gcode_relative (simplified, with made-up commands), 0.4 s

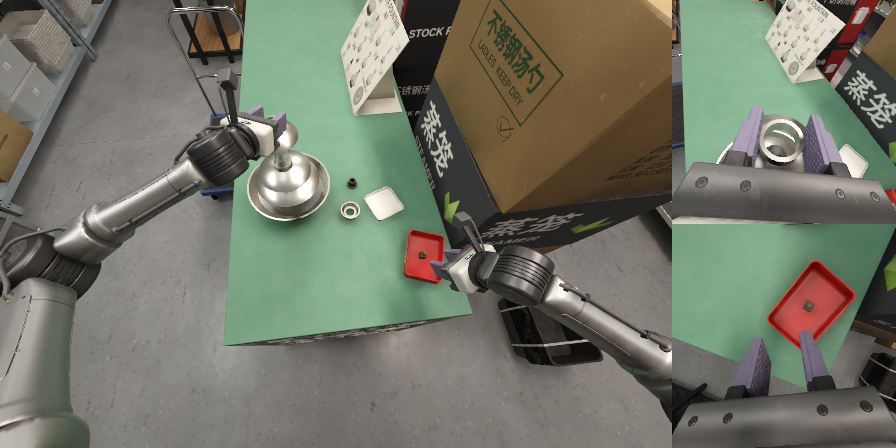R 403 -231 161, 36 30 -88, 64 -77 0, 33. L 650 171 321, 91 -27 -33, -28 -96 0, 43. Base. Camera 221 4 716, 43 3 -90, 6 -100 0

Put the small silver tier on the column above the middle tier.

T2 G91 G1 X0.0 Y0.5 Z-37.6 A0.0 B0.0 C0.0 S33.4
